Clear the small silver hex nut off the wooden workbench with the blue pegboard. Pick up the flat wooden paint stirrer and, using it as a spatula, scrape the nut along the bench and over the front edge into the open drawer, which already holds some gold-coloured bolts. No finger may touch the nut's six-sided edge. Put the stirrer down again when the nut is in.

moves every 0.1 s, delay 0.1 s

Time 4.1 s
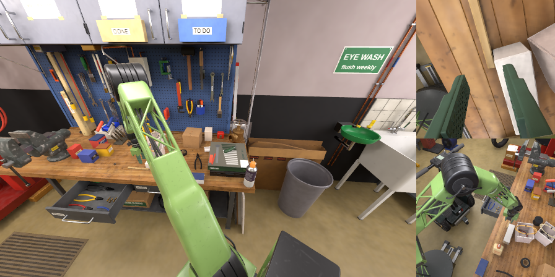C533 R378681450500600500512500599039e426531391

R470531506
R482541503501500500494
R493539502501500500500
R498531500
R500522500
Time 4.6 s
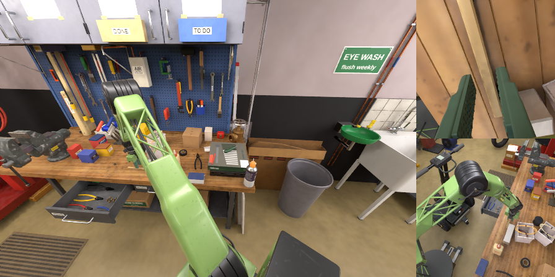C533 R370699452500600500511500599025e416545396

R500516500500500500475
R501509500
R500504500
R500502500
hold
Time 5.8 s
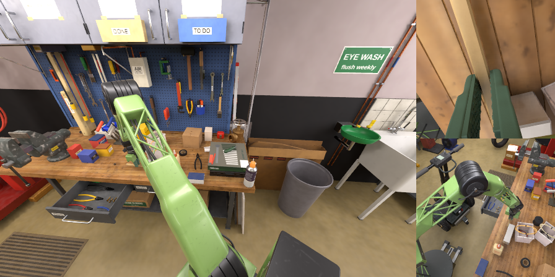C533 R366692454499600500512500599013e415543395

R458496522500502500500
R458500522500502500500
R458503523500502500500
R458506523
R462510520501501501500
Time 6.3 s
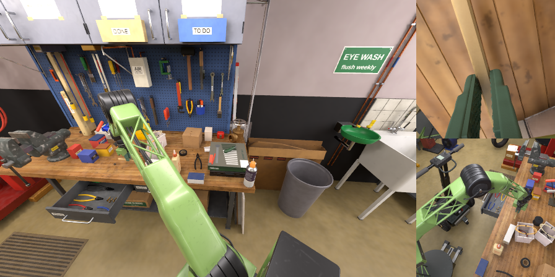C533 R344691465501600499516501599013e405560398

R468514517501501501500
R478516512
R487515507
R495508503
R499502501
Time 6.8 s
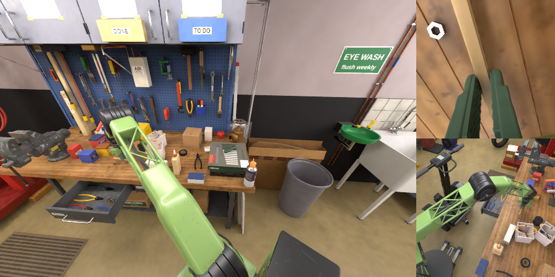C533 R331698472500600500517500599013e399573401

hold
hold
R499507497
R498513493500501500500
R497513490
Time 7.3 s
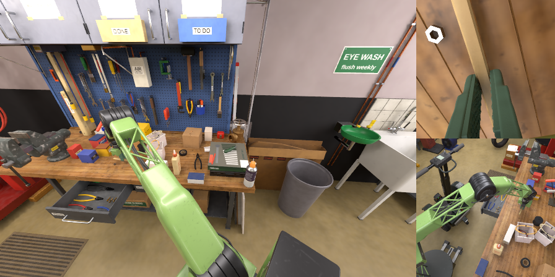C533 R331700471500600500517500599013e398574401

R497509488
R497504486
R497502484
R497500480
R496500476
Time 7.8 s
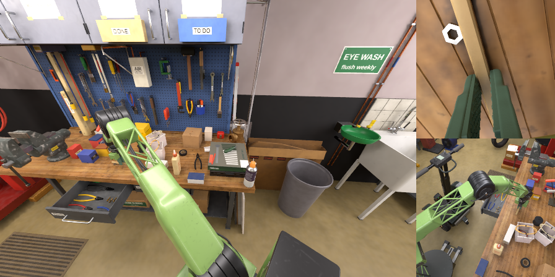C533 R330703465500600500518500598013e396572398

R495500471
R494500468
R494500467
R494500467
R494500467
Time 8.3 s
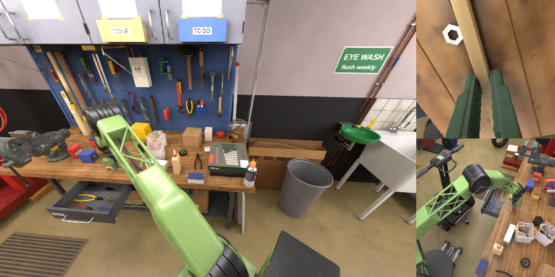C533 R327703448500600500518500598013e392564388

R494501468
R495500473
R496500479
R497500484
R497500486
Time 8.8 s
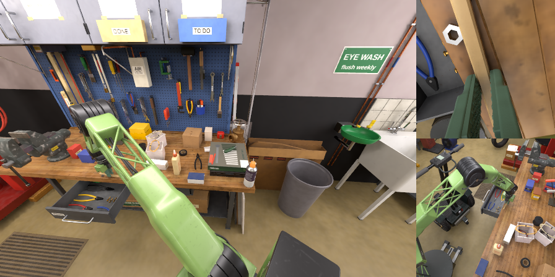C533 R324703433500600500518500598013e389559381

R498500488
R498500490
R499500494
hold
hold
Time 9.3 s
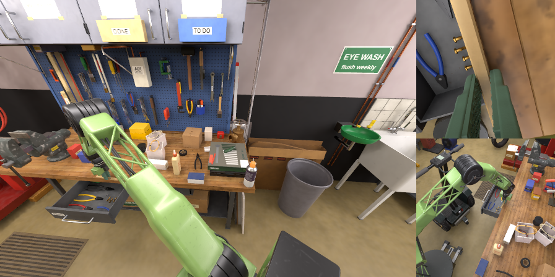C533 R323703428500600500518500598013e388558378

R506495503
R513488506500499500500
R523480511
R530476515500498500500
R538479518
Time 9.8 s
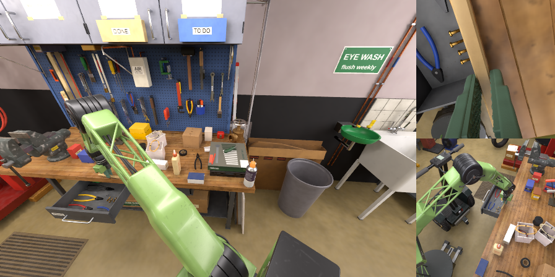C533 R329698431500600500517500599013e392553379

R543483520500498499500
R546490522
R546495522500498500500
R547498522
R546499522500498499500
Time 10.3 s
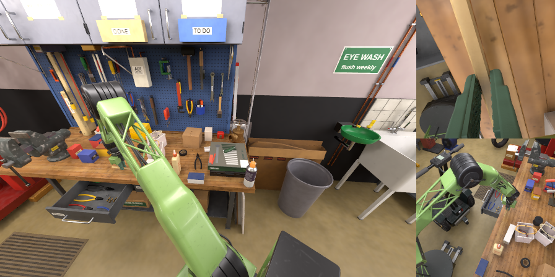C533 R354691443499600500513500599013e410541388

R540509519
R531521515
R517526508
R506523503500500500500
R499516500
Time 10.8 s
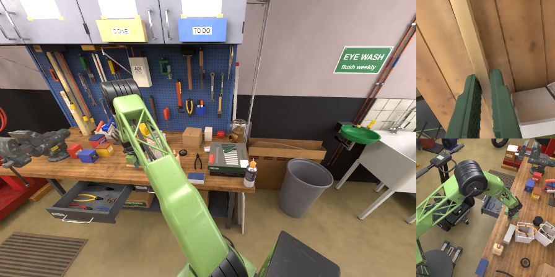C533 R370699451500600500512500599013e415545396

R499511500500500500512
R500506500
R500503500
hold
hold
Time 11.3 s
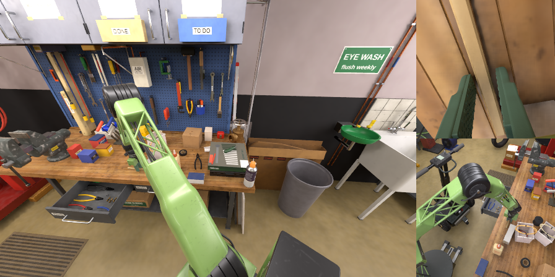C533 R370703451500600500512500599025e414548397

R500500500
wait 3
R500492500500500500503
R500483500500500500511
R500470500
R500462498500500500516
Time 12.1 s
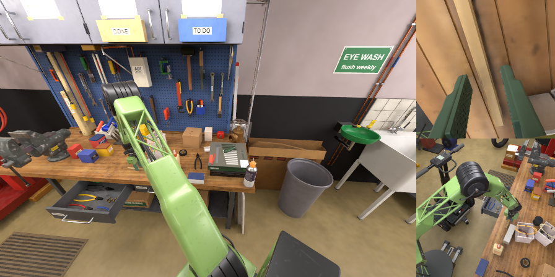C533 R370696451500600500512500599036e416543395

R499456490
R498458480500500500528
R497468470
R497479465499500500522
R497488470
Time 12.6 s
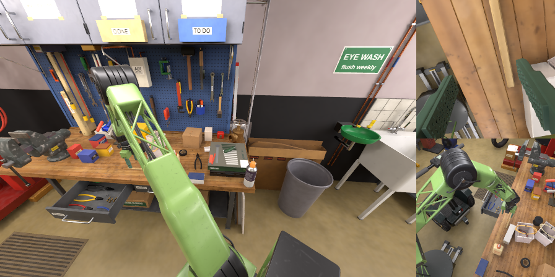C533 R369677439500600500512500599080e420527382

R498494479
R499498490
R500499497
hold
hold
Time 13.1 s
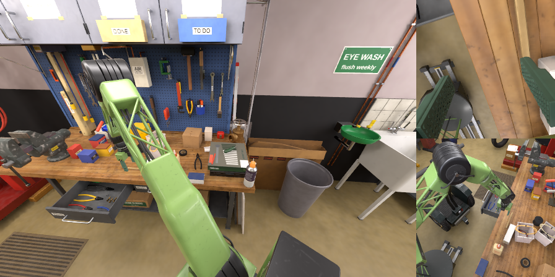C533 R368676433500600500512500599080e420524379

hold
hold
hold
hold
hold
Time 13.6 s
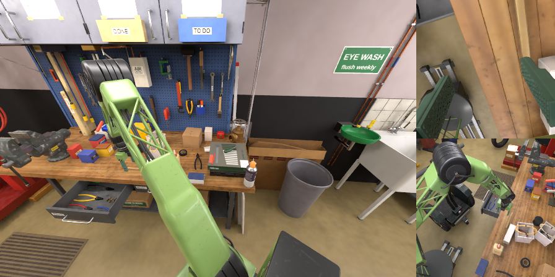C533 R368676433500600500512500599080e420525379

done
